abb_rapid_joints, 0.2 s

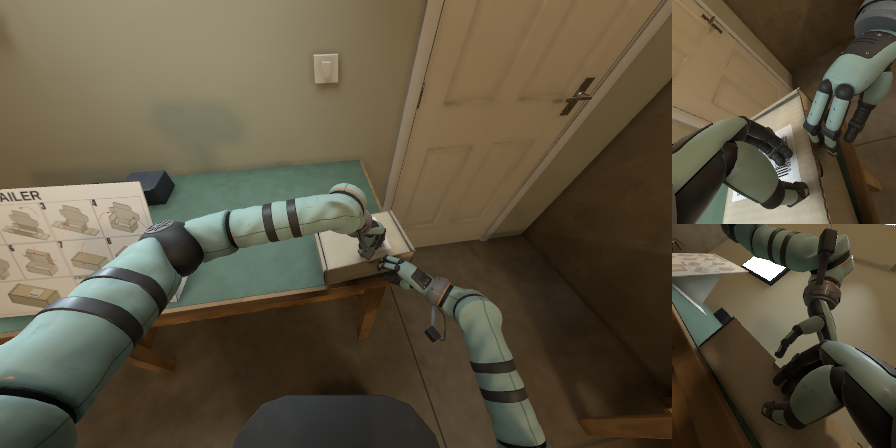R joints -1 13 -3 117 88 -53 -43, 436 -123 53, 48 52 -70, 47 52 71, 19, tips 13 23 104, 18 55 105, 3 55 105. L joints 76 24 -65 92 77 -79 54, 480 -84 90, -6 7 -100, -63 77 9, 30, tips 13 -18 105, 18 -61 105, 4 -62 106. Torso joints 233. Base. Head 0 40. Camera 147 -1 556, 67 0 -74, 0 -100 0
T_ROB_R: MoveAbsJ [-1.1,13.0,-2.5,117.2,87.7,-53.5,-43.2], vmax, fine, tool0;
T_ROB_R: g_MoveTo 19.4;
T_ROB_R: Set_thumb [12.8,23.3,104.3];
T_ROB_R: Set_index [18.0,55.5,105.3];
T_ROB_R: Set_middle [3.4,55.0,105.0];
T_ROB_L: MoveAbsJ [75.8,23.7,-65.1,91.8,77.2,-79.4,54.0], vmax, fine, tool0;
T_ROB_L: g_MoveTo 30.5;
T_ROB_L: Set_thumb [12.9,-18.1,104.5];
T_ROB_L: Set_index [17.6,-60.7,104.8];
T_ROB_L: Set_middle [3.5,-61.7,105.7];
Set_torso [233.2];
Set_base [0.0,0.0,0.0];
Set_head [0.0,40.1];

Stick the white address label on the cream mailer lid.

T_ROB_R: MoveAbsJ [-0.8,13.0,-2.5,116.9,87.4,-53.5,-42.9], vmax, fine, tool0;
T_ROB_R: g_MoveTo 21.0;
T_ROB_R: Set_thumb [12.7,23.9,104.4];
T_ROB_R: Set_index [18.0,56.4,105.3];
T_ROB_R: Set_middle [2.6,57.4,105.7];
T_ROB_L: MoveAbsJ [75.7,23.4,-65.4,91.8,77.6,-79.6,54.3], vmax, fine, tool0;
T_ROB_L: g_MoveTo 30.2;
T_ROB_L: Set_thumb [12.8,-18.2,104.5];
T_ROB_L: Set_index [17.9,-60.9,104.9];
T_ROB_L: Set_middle [4.2,-61.8,106.7];
